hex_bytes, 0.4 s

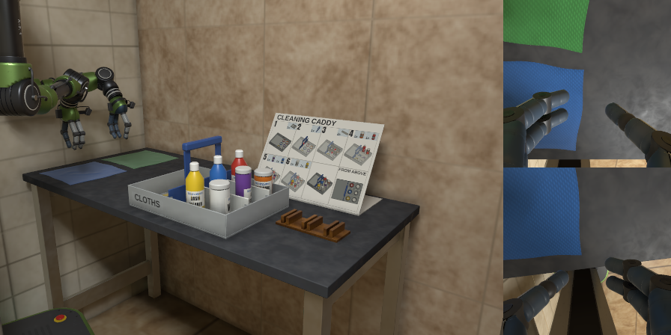R -657 335 1534, 5 100 -4, 78 -6 -62, 41, tips 0 -30 146, 12 28 147, -12 28 146. L -529 331 1700, 5 100 -4, 78 -6 -62, 41, tips 0 29 146, 12 -28 147, -12 -29 147. Base. Camera 489, 0 26 96, 100 0 0

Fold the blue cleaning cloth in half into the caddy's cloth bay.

7FE42B8AE86A807800AD180080080080080080080080080080E4348C586B801805AD6800800800800800800800800800800800800
